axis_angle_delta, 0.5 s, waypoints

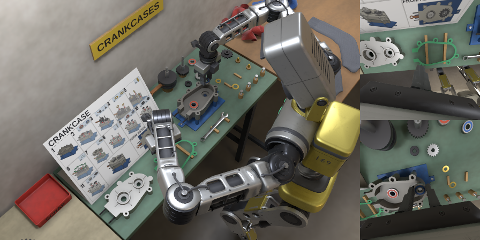R 444 -137 114, 0 0 -100, -19 -98 0, 30. L 408 246 132, 0 0 -100, -49 -87 0, 0. Base. Camera 40 769 1282, 28 -48 -83, -87 -50 0

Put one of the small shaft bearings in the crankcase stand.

right position: -1.4 2.8 -3.6; rotation: 0.90 0.44 0.03 0.2; gripper: 2.2
left position: 0.0 0.0 -0.1
base: 0.0 0.0 0.0
